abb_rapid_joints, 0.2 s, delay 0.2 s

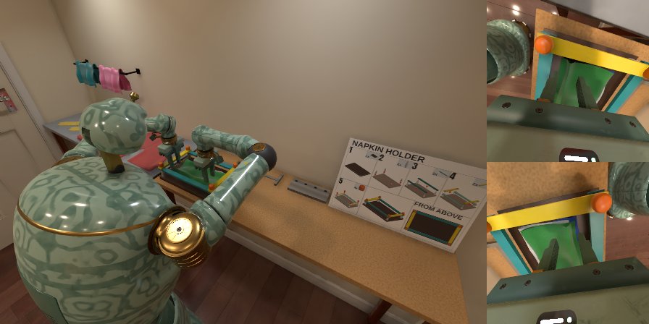R joints 120 12 -98 97 131 -100 24, 499 2 82, 4 0 -100, -100 -1 -4, 36. L joints 108 49 -83 116 132 -118 18, 496 204 84, 4 0 -100, 100 1 4, 33. Torso joints 172. Base. Camera -79 -517 687, 71 42 -57, 51 -86 0
T_ROB_R: MoveAbsJ [120.4,12.4,-98.0,97.0,131.0,-99.8,23.6], vmax, fine, tool0;
T_ROB_R: g_MoveTo 36.2;
T_ROB_L: MoveAbsJ [108.5,48.7,-83.3,116.0,132.1,-117.9,17.8], vmax, fine, tool0;
T_ROB_L: g_MoveTo 33.1;
Set_torso [171.8];
Set_base [0.0,0.0,0.0];

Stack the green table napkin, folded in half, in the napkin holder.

T_ROB_R: MoveAbsJ [125.0,12.1,-96.5,94.1,139.6,-103.9,22.6], vmax, fine, tool0;
T_ROB_L: MoveAbsJ [115.5,47.5,-84.4,112.7,141.7,-121.9,19.0], vmax, fine, tool0;
Set_base [0.0,0.1,0.0];
